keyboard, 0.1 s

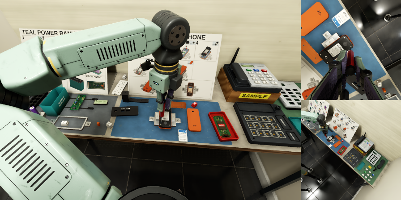R 42 368 341, 0 100 0, -65 0 -76, 13. Base. Head 4 45. Camera 1320, 0 71 70, 100 0 0

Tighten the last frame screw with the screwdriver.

> a1 f1 x13
